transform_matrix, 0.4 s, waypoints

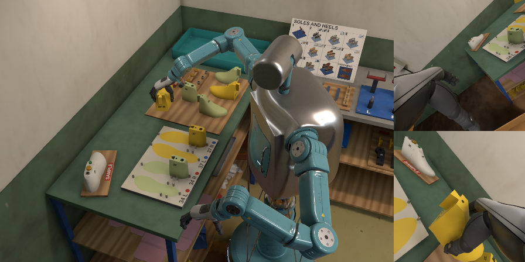R 441 -510 973, 0 -1 -100, 95 -31 0, 66, tips 14 5 125, 21 83 126, 4 87 125. L 450 350 1099, 0 0 -100, -87 50 0, 96, tips 15 12 123, 21 -106 124, 4 -106 125. Base. Camera 619 1122 2246, -15 -72 -67, -97 23 -3
right matrix: 0.312 0.950 0.002 0.441 0.950 -0.312 -0.009 -0.510 -0.007 0.005 -1.000 0.973; gripper: 0.066; thumb: 0.014 0.005 0.125; index: 0.021 0.083 0.126; middle: 0.004 0.087 0.125
left matrix: -0.500 -0.866 0.002 0.450 -0.866 0.500 -0.003 0.350 0.002 -0.003 -1.000 1.099; gripper: 0.096; thumb: 0.015 0.012 0.123; index: 0.021 -0.106 0.124; middle: 0.004 -0.106 0.125
base: 0.000 0.000 0.000

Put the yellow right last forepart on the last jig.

right matrix: 0.001 1.000 0.006 0.436 1.000 -0.001 -0.005 -0.487 -0.005 0.006 -1.000 0.974; gripper: 0.051; thumb: 0.017 0.045 0.118; index: 0.020 0.059 0.121; middle: 0.004 0.070 0.122
